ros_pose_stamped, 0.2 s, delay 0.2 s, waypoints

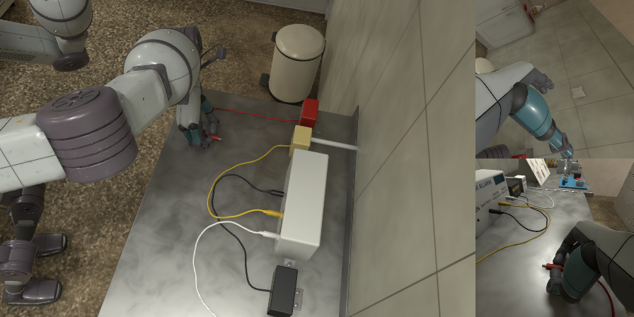R 760 52 -1, 41 -22 -88, -48 -88 0, 1, tips 25 41 133, 27 70 136, 9 55 93. L 687 302 388, 89 -43 17, -46 -87 19, 119, tips 21 13 152, 30 -130 154, 6 -130 154. Camera 729 -507 823, 10 51 -85, 99 -12 4
right_pose: {position: {x: 0.7605, y: 0.0516, z: -0.0005}, orientation: {x: 0.941, y: -0.238, z: 0.235, w: 0.060}}
right_gripper: {position: 0.0006}
right_thumb: {thumb_x: 0.0247, thumb_y: 0.0412, thumb_z: 0.1332}
right_index: {index_x: 0.0272, index_y: 0.0697, index_z: 0.1358}
right_middle: {middle_x: 0.0089, middle_y: 0.0547, middle_z: 0.0930}
left_pose: {position: {x: 0.6869, y: 0.3017, z: 0.3876}, orientation: {x: 0.637, y: -0.084, z: 0.727, w: 0.243}}
left_gripper: {position: 0.1190}
left_thumb: {thumb_x: 0.0213, thumb_y: 0.0135, thumb_z: 0.1519}
left_index: {index_x: 0.0299, index_y: -0.1296, index_z: 0.1536}
left_middle: {middle_x: 0.0058, middle_y: -0.1301, middle_z: 0.1545}

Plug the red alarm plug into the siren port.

right_pose: {position: {x: 0.7615, y: 0.0498, z: 0.0207}, orientation: {x: 0.942, y: -0.237, z: 0.232, w: 0.061}}
right_gripper: {position: 0.0003}
right_thumb: {thumb_x: 0.0247, thumb_y: 0.0464, thumb_z: 0.1304}
right_index: {index_x: 0.0282, index_y: 0.0640, index_z: 0.1323}
right_middle: {middle_x: 0.0089, middle_y: 0.0543, middle_z: 0.0864}
left_pose: {position: {x: 0.6873, y: 0.3015, z: 0.3873}, orientation: {x: 0.637, y: -0.084, z: 0.726, w: 0.243}}
